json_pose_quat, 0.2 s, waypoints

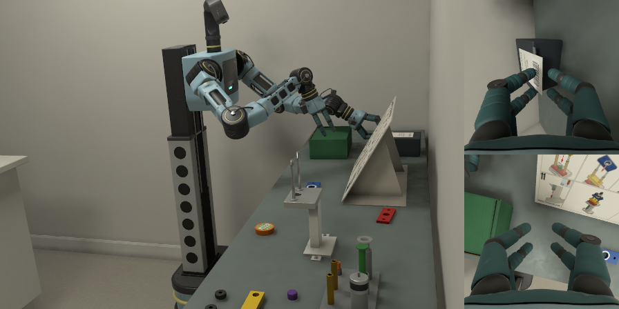R 538 -188 154, 39 9 -92, 23 -97 0, 30, tips 19 -23 131, 19 23 131, -19 23 131, -19 -23 131. L 719 31 86, 85 -7 -53, -53 5 -85, 17, tips 18 17 130, 19 -16 131, -19 -16 131, -19 16 130. Base. Camera 779 -2093 610, -30 92 -27, 95 29 -8
{"right": {"position": [0.538, -0.188, 0.154], "rotation": [0.023, -0.972, -0.115, -0.205], "gripper": 0.030, "thumb": [0.019, -0.023, 0.131], "index": [0.019, 0.023, 0.131], "middle": [-0.019, 0.023, 0.131], "ring": [-0.019, -0.023, 0.131]}, "left": {"position": [0.719, 0.031, 0.086], "rotation": [0.331, -0.592, 0.643, -0.356], "gripper": 0.017, "thumb": [0.018, 0.017, 0.130], "index": [0.019, -0.016, 0.131], "middle": [-0.019, -0.016, 0.131], "ring": [-0.019, 0.016, 0.130]}, "base": [0.000, 0.000, 0.000]}

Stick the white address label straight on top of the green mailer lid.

{"right": {"position": [0.537, -0.188, 0.155], "rotation": [0.021, -0.972, -0.115, -0.205], "thumb": [0.019, -0.023, 0.132], "index": [0.019, 0.023, 0.132], "middle": [-0.019, 0.023, 0.132]}, "left": {"position": [0.741, 0.029, 0.078], "rotation": [0.330, -0.596, 0.642, -0.352], "gripper": 0.000, "thumb": [0.018, 0.012, 0.129], "index": [0.019, -0.010, 0.129], "middle": [-0.019, -0.009, 0.129], "ring": [-0.019, 0.009, 0.128]}}
